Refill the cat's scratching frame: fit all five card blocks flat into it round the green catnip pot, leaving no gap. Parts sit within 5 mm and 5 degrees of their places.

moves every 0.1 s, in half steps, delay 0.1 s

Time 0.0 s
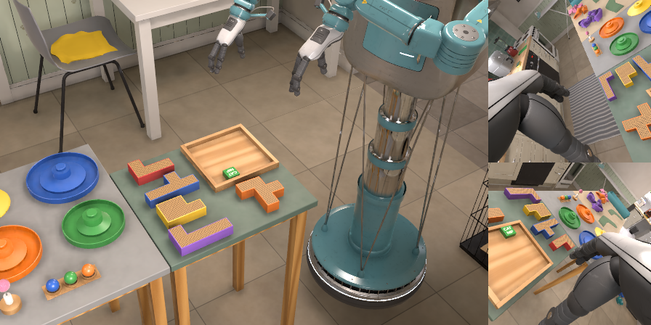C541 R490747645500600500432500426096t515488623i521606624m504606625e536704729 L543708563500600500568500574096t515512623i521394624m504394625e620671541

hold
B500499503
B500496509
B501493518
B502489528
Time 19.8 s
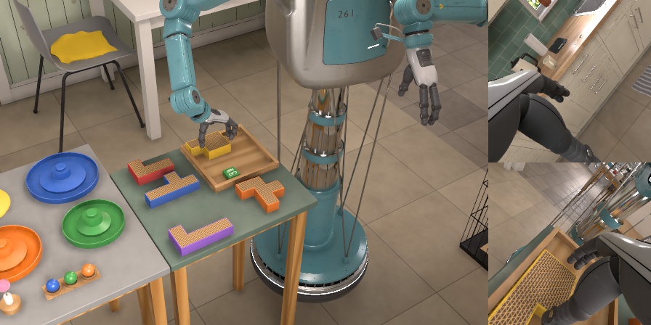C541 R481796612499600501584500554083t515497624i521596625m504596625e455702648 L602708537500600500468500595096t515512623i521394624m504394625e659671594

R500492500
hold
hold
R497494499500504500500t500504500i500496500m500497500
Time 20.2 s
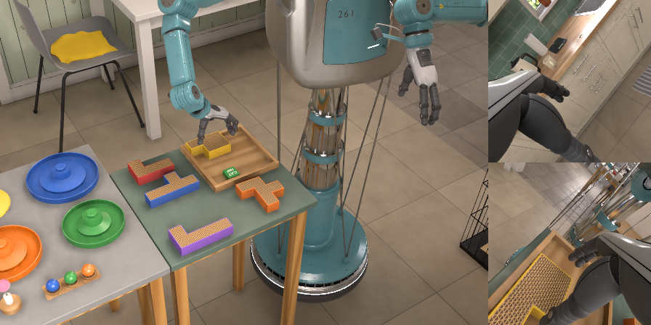C541 R481793612499600501584500554092t515493624i521601625m504600625e454701649 L602708537500600500468500595096t515512623i521394624m504394625e659671594

R493490495500512500500t500509500i500491500m500491500
R482492492500530500500t500512500i500488500m500488500
R469498485500548500500t500512500i500488500m500488500
R458500482500564500500t500512500i500488500m500488500
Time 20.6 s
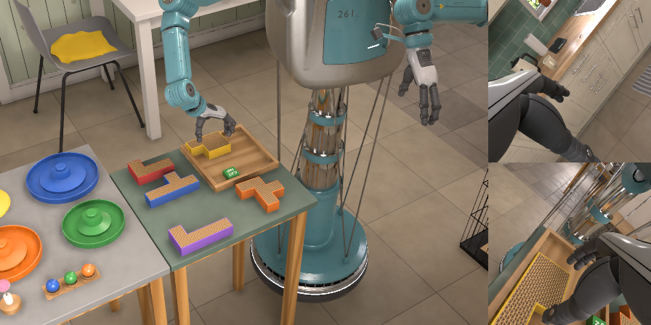C541 R478791611499600501592500540073t515503624i521590625m504591625e454700651 L602708537500600500468500595096t515512623i521394624m504394625e659671594

R452500479498574501500t500504500i500497500m500499500
R448500476498580501500t500512500i500492500m500496500e536518544
R448500476498580501500t500503500i500498500m500497500e547532543
R449500478500580500500t500506500i500495500m500496500
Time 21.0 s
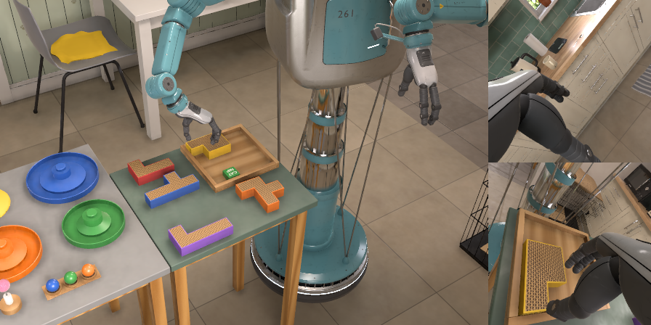C541 R468791606500600501599500487054t515513625i521581625m504584625e460702658 L602708537500600500468500595096t515512623i521394624m504394625e659671594

R449502478500580500500t501515498i500489499m500492499
R448502476498580501500t500498500i500501500m500499500
R448500476499580503500i500503500
R448500476501580502500
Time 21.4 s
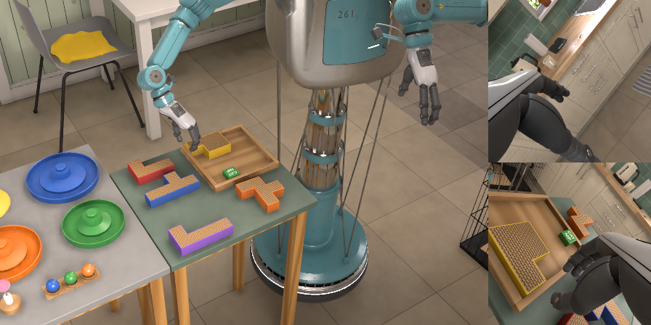C541 R457792601501600501575500434042t516520624i521576625m504579625e468707665 L602708537500600500468500595096t515512623i521394624m504394625e659671594

R448500476500580500500
R449500478498580501500
R449500478499580503500
R448500476499580503500
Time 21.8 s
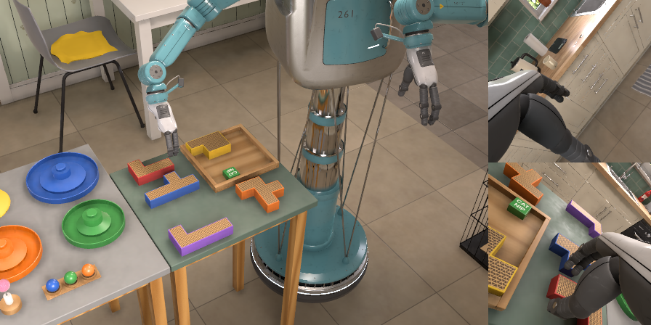C541 R446792597501600501526501403052t515513625i521580625m504581625e473709668 L602708537500600500468500595096t515512623i521394624m504394625e659671594

R450500475500580500500
R450500475500580500500
R450500475501582502500
R450500475499582503500
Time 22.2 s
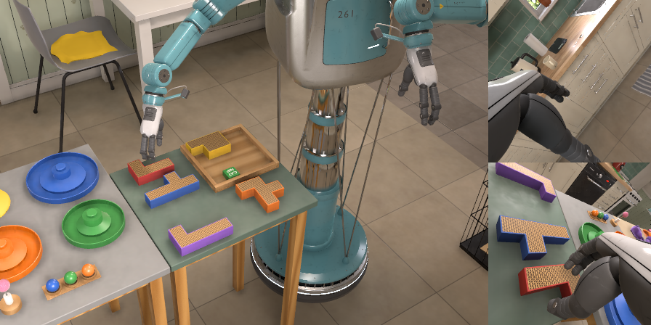C541 R434792591501600501462501408052t515513625i521580625m504581625e479715667 L602708537500600500468500595096t515512623i521394624m504394625e659671594

R451502477501580502500
R454512480501572502500
R463522484501560502500
R476526490502540499500
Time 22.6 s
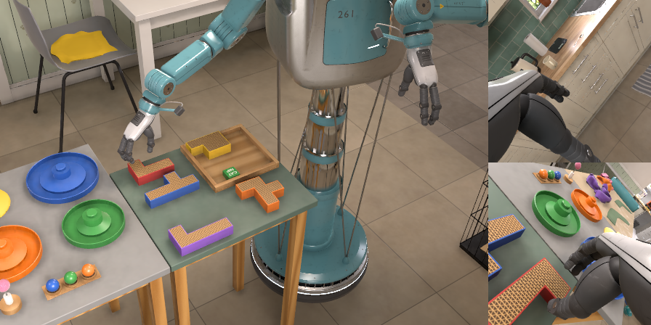C541 R424794587500600500421500438052t515513625i521580625m504581625e491729654 L602708537500600500468500595096t515512623i521394624m504394625e659671594

R488520495502520499500
R496512497501508502500
R500504500501502502500
hold
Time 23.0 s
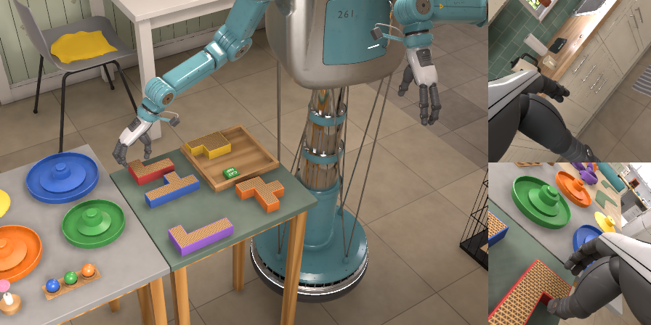C541 R423796586500600500416500446052t515513625i521580625m504581625e493732649 L602708537500600500468500595096t515512623i521394624m504394625e659671594

R500500500
hold
R500506500
R500512500
R500522500
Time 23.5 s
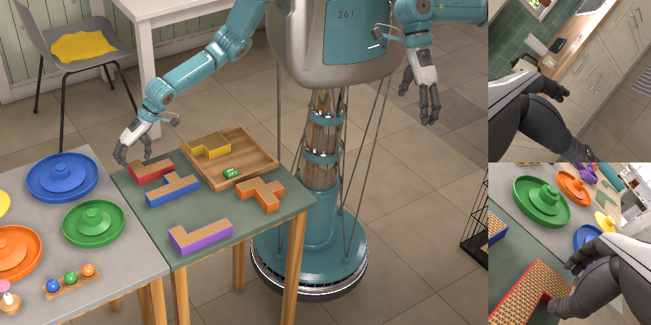C541 R423797586500600500416500446052t515513625i521580625m504581625e493732649 L602708537500600500468500595096t515512623i521394624m504394625e659671594

R499528503
R499526503
R500516500
R500508500
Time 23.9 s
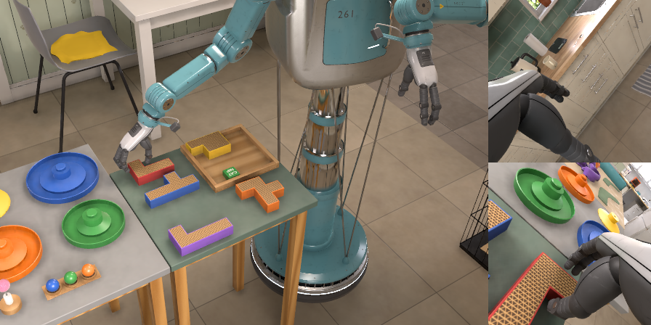C541 R423802587500600500416500446052t515513625i521580625m504581625e493732648 L602708537500600500468500595096t515512623i521394624m504394625e659671594

hold
hold
hold
Rt502514500i500492501m500492501
hold
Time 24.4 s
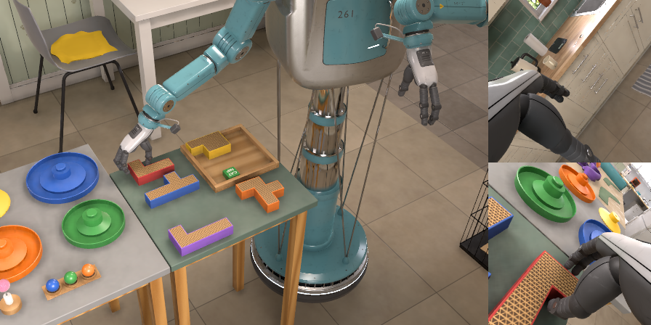C541 R423803586500600500416500446049t516515625i521579626m504580626e493733647 L602708537500600500468500595096t515512623i521394624m504394625e659671594

Ri500491500m500491500
Rt500506500i500492499m500492499
Rt500508499i500488498m501489498
Rt500511498m501491498
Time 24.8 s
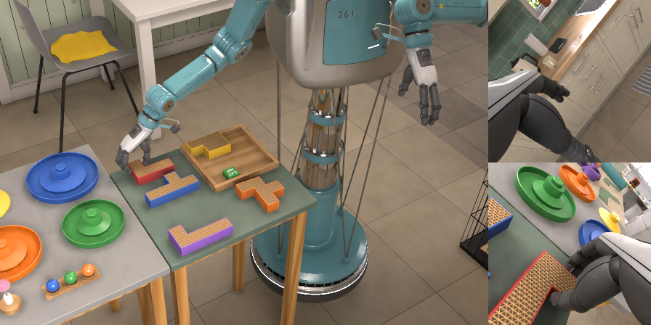C541 R423803586500600500416500446035t517522625i521572626m504572626e493733647 L602708537500600500468500595096t515512623i521394624m504394625e659671594

Rt501513498i500491499
Ri500493499m500495499
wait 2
R500490500
R500474500
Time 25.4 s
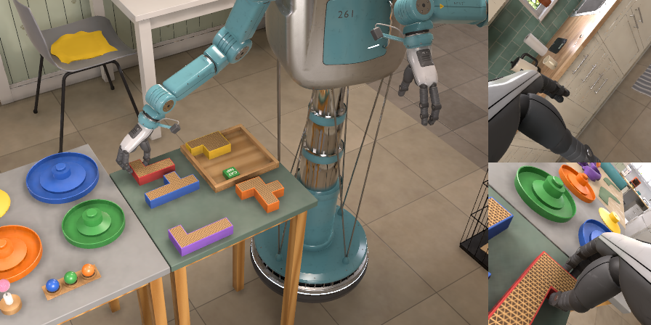C541 R423803587500600501416501446034t517521626i522570626m504571627e493732648 L602708537500600500468500595096t515512623i521394624m504394625e659671594

R503448501500496500500
R506428503500490500500
R515434510500472500500
R526454518500452500500
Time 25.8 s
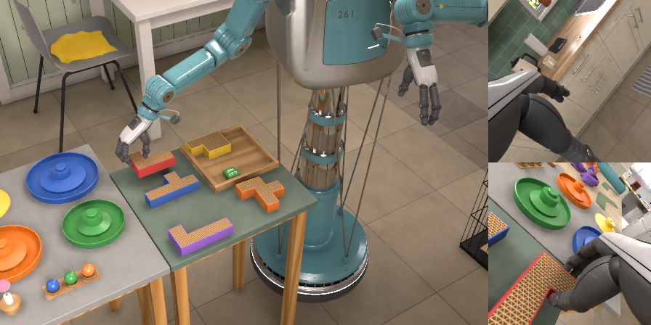C541 R423793587500600500418500443034t517521626i522570626m504571627e492731652 L602708537500600500468500595096t515512623i521394624m504394625e659671594

R535476522500434500500
R541492525499422498500e438418569
R544500530499416498500e429410553
R544502530499416498500e436422533
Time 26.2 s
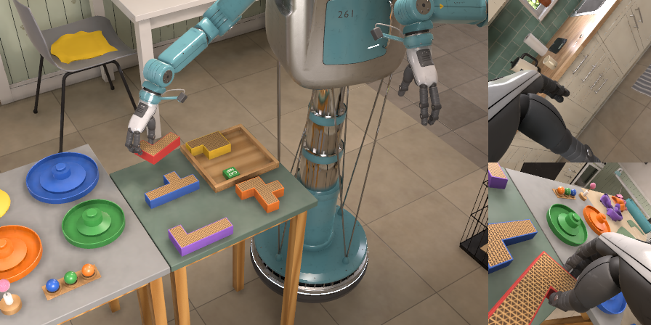C541 R431787592499600501456500410034t517521626i522570626m504571626e479713669 L602708537500600500468500595096t515512623i521394624m504394625e659671594

R543502531499416498500e472466511
R543500529499416498500e498502497
R545500528499416498500e494506490
R545500528500416500500
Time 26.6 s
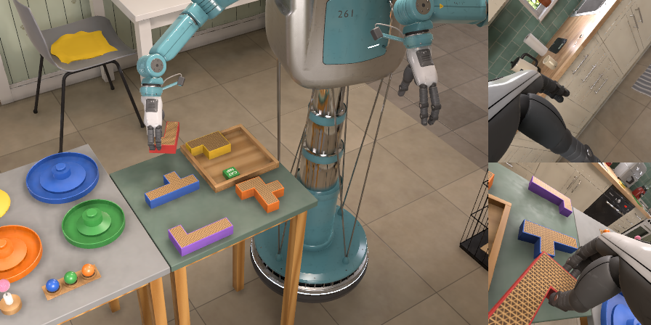C541 R441787598499600500515500401034t517521626i522570626m504571626e476709670 L602708537500600500468500595096t515512623i521394624m504394625e659671594

R544500526500416500500
R543502529502416499500
R543500529502416499500e478498478
R545500528502416499500e484502479
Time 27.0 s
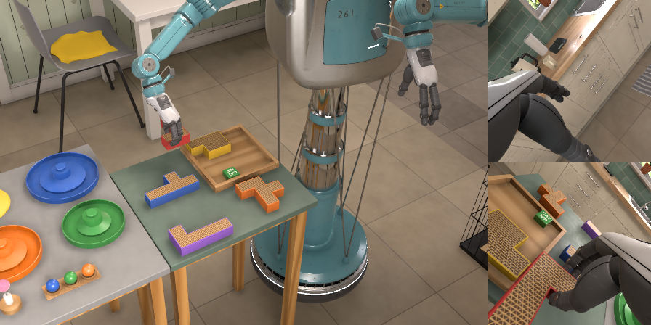C541 R449787603499600500564501423034t517521626i522570626m504571626e471707668 L602708537500600500468500595096t515512623i521394624m504394625e659671594

R545500528500418500500
R545502528502418499500
R543500529502416499500e478490480
R543500529502416499500e489502483
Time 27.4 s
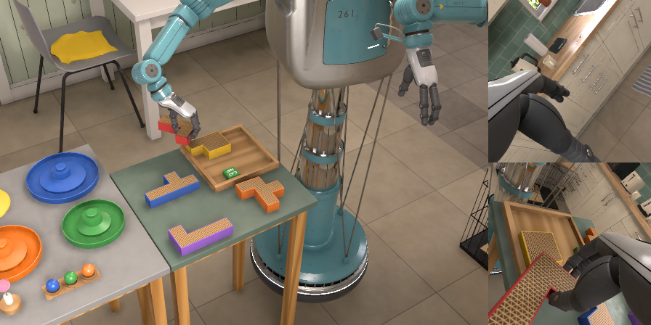C541 R459787609499600500596501473034t517521626i522570626m504571626e467706665 L602708537500600500468500595096t515512623i521394624m504394625e659671594

R545500528500418500500e488498486
R544500526500418500500e480490484
R545498528500418500500
R545500528500418500500
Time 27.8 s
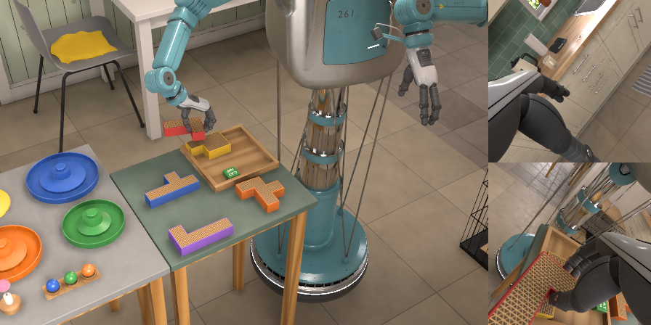C541 R468787615499600499594501533034t517521626i522570626m504571626e464705662 L602708537500600500468500595096t515512623i521394624m504394625e659671594

R545500528502418499500
R545500528502418499500
R543500529500418500500
R543500529500418500500
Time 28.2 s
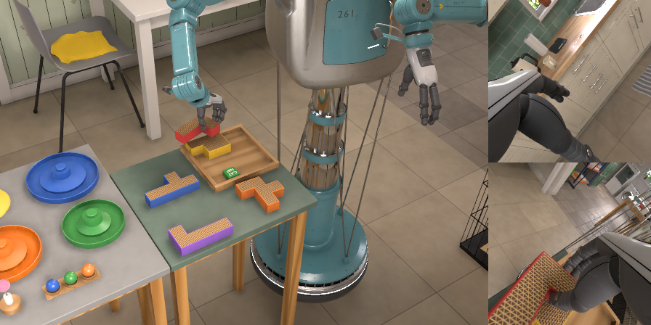C541 R478787620499600499559501581034t517521626i522570626m504571626e459702657 L602708537500600500468500595096t515512623i521394624m504394625e659671594

R545498528500418500500
R544498526502418499500
R544500526502418499500
R544502526500420500500e490518428
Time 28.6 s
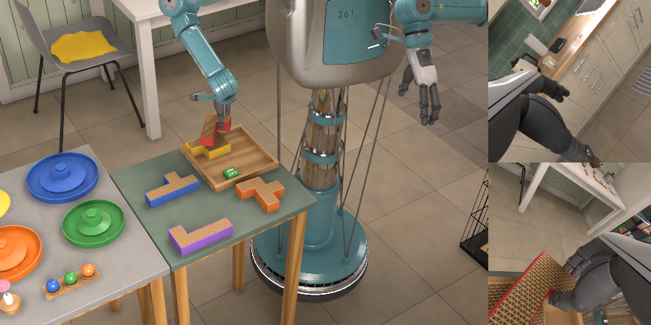C541 R488787627500600499494501600034t517521626i522570626m504571626e454702645 L602708537500600500468500595096t515512623i521394624m504394625e659671594

R539504524499430498500e496520431
R530508520502446499500e510526460
R519514514502466499500
R509516509502484499500
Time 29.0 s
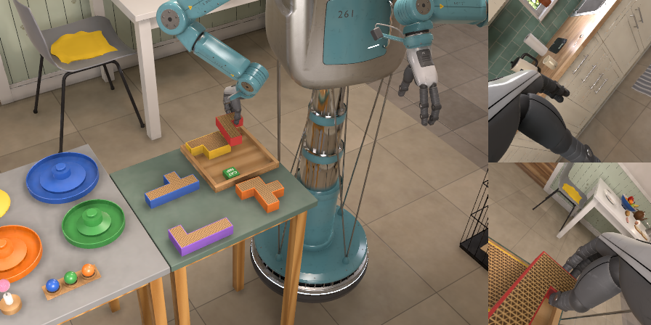C541 R496788631501600499450501587034t517521626i522570626m504571626e455707636 L602708537500600500468500595096t515512623i521394624m504394625e659671594

R503512505
R501504502500500500500
hold
hold
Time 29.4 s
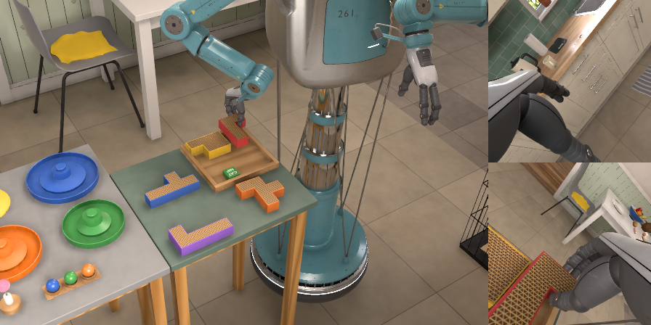C541 R496790632501600499446501584034t517521626i522570626m504571626e456708636 L602708537500600500468500595096t515512623i521394624m504394625e659671594

R500502500501498502500
R500506500
R500510500501498502500
R501514502
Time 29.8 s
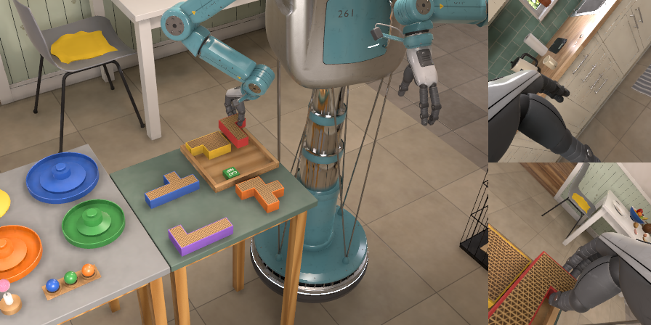C541 R496791632500600500445500584034t517521626i522570626m504571626e457709636 L602708537500600500468500595096t515512623i521394624m504394625e659671594

R501514502
R500514500
R500518500
R500520500
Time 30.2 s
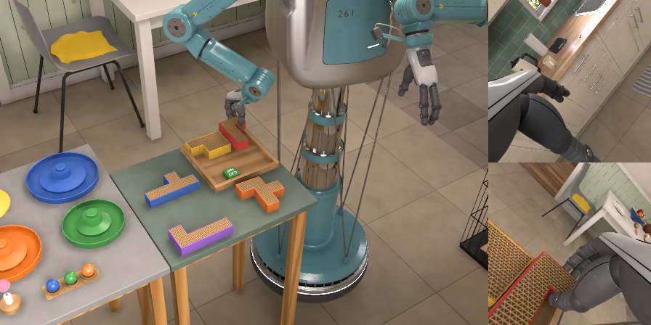C541 R496794632500600500445500584034t517521626i522570626m504571626e458711636 L602708537500600500468500595096t515512623i521394624m504394625e659671594

R500520500
R500520500
R501522502
R499520503
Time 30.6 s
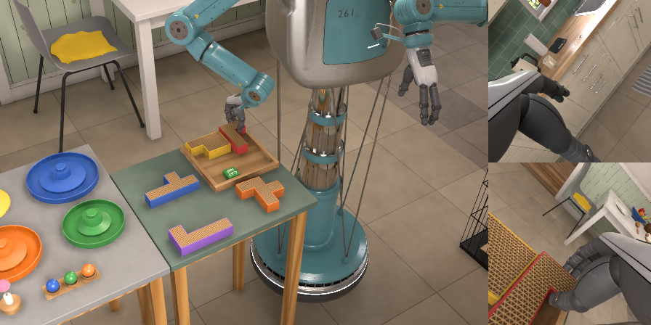C541 R496798632500600500445500584034t517521626i522570626m504570626e460713636 L602708537500600500468500595096t515512623i521394624m504394625e659671594

R499514503
hold
hold
hold
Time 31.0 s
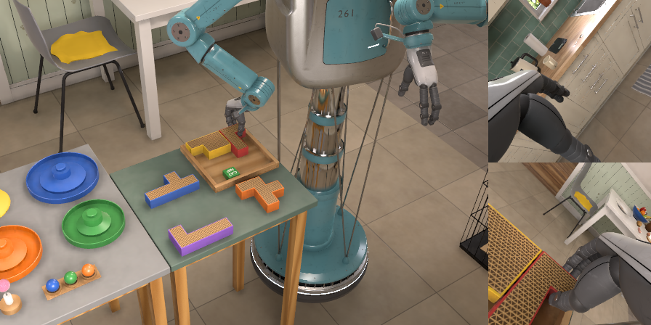C541 R496801632500600500445500584034t517521626i522570626m504570626e460714636 L602708537500600500468500595096t515512623i521394624m504394625e659671594

R498502501t500507499i500496499m500497499
Rt500501500i500501500m500500501
Rt500499500m500501500
R500498500t500499500i500502500m500502500
R500488500t500498500i500502500m500503500
R501474497500502500500t500498500i500503500m500503500e490490506
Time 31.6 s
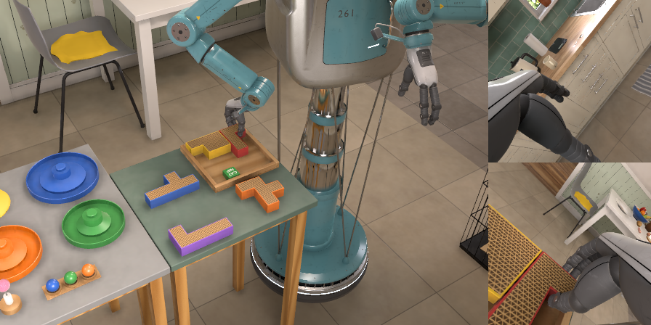C541 R496801632500600500445500584038t517519626i522572626m504572627e460713636 L602708537500600500468500595096t515512623i521394624m504394625e659671594

R497458483500514500500t499494499i500507499m500507499
R494452464500528500500t499493499i500508499m500508499
R487468436500550500500t498495499i499506499m500506499
R484488413500568500500t499498499e492494486
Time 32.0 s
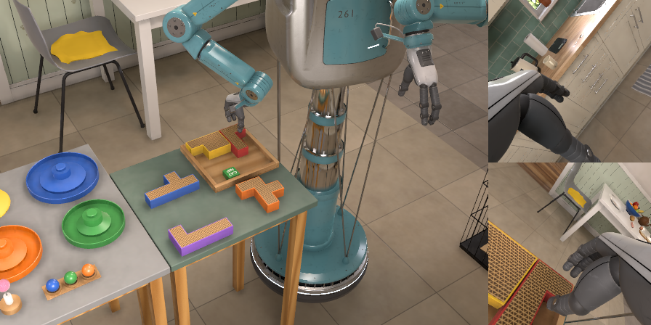C541 R496793629500600500454500589048t517514625i522578626m504578626e457710636 L602708537500600500468500595096t515512623i521394624m504394625e659671594

R483498400500578500500e503506489
R481500396500582500500e511514487
R482502393499584498500t499501500e515520485
R482502393499586498500e519526480
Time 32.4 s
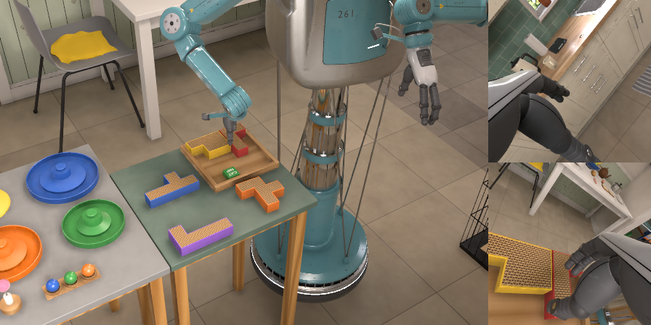C541 R491791607500600500514500599053t516512624i521581625m504581626e458712632 L602708537500600500468500595096t515512623i521394624m504394625e659671594

R480500394500584500500e521528477
R480500394498584501500
R481500396498584501500
R481500396498584501500
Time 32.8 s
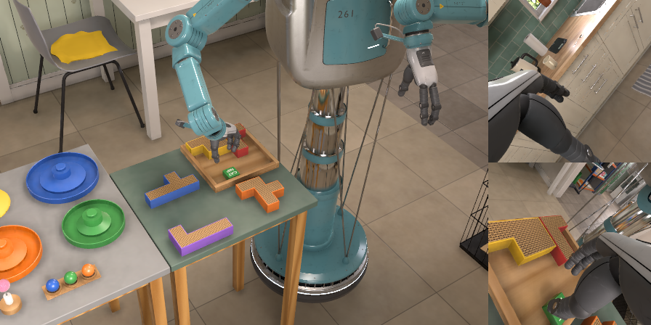C541 R487792584500600500569500572052t515513624i521581625m504581626e463717626 L602708537500600500468500595096t515512623i521394624m504394625e659671594

R482500393498584501500
R482500393498584501500
R481500396500584500500
R480502394498584501500
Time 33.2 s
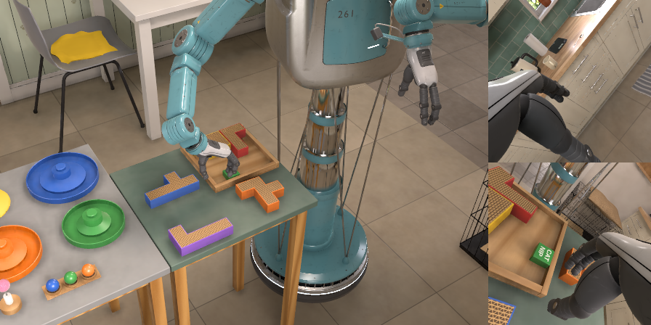C541 R484791564500600500597500526052t515513624i521581625m504581626e466721620 L602708537500600500468500595096t515512623i521394624m504394625e659671594

R480502394498584501500
R480500394498582501500
R480500394499582503500
R481502396499582503500
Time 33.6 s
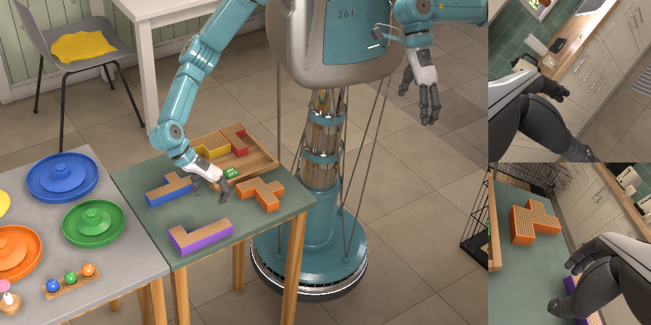C541 R479791539501600500591499459052t515513624i521581625m504581626e473724610 L602708537500600500468500595096t515512623i521394624m504394625e659671594

R484510406497576504500
R488520420497564504500
R490524446497542504500
R495520471499522503500
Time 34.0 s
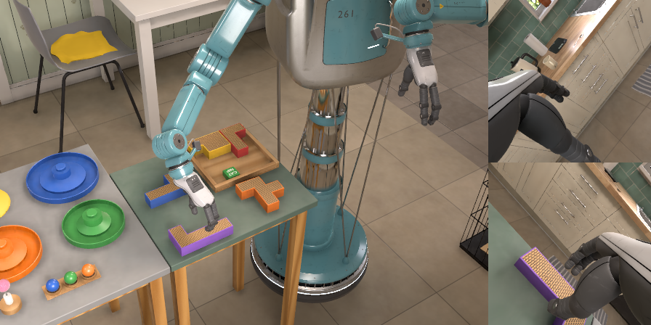C541 R476794521500600500559500419052t515513624i521581625m504581626e479726603 L602708537500600500468500595096t515512623i521394624m504394625e659671594

R497512490499508503500
R499504498
hold
hold
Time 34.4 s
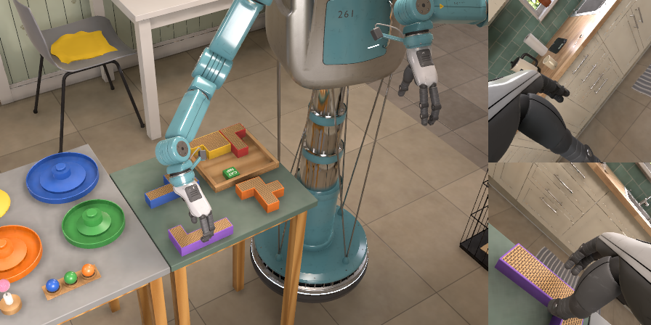C541 R475796519499600500554500416052t515513624i521581625m504581626e480726602 L602708537500600500468500595096t515512623i521394624m504394625e659671594

R500506500
R500512500
R500522500
R500530500
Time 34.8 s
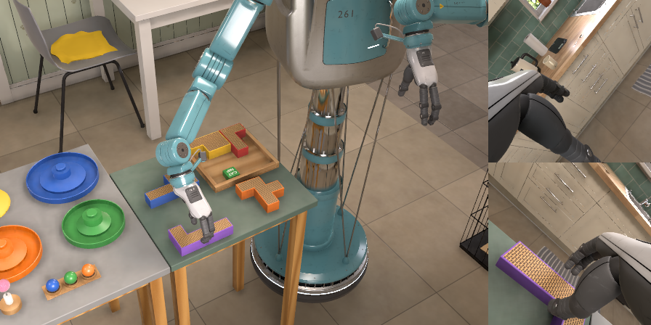C541 R475799519499600500554500416052t515513624i521581625m504581626e481726601 L602708537500600500468500595096t515512623i521394624m504394625e659671594

R500528500
R500516500
R498508501
hold
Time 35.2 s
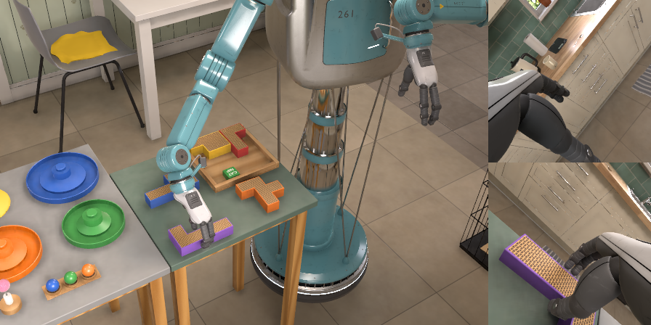C541 R475803519499600500554500416052t515513624i521581625m504581626e482726599 L602708537500600500468500595096t515512623i521394624m504394625e659671594

hold
hold
Rt502514500i501492500m500491500
hold
Ri500492501m500491500
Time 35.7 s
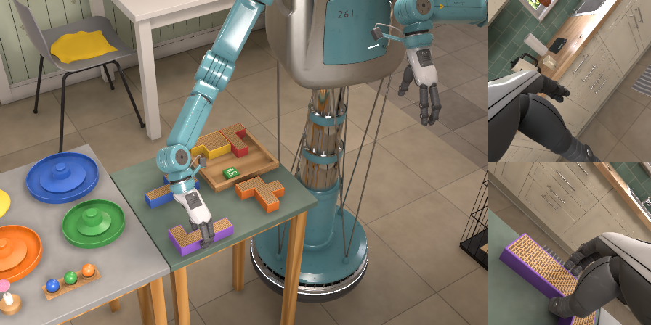C541 R475803519499600500554500416043t516519625i521577625m504577626e482726598 L602708537500600500468500595096t515512623i521394624m504394625e659671594

Ri499492500m500492499
Rt501508499i499492500m500490499
Rt501513498i500490499
Rt501516497
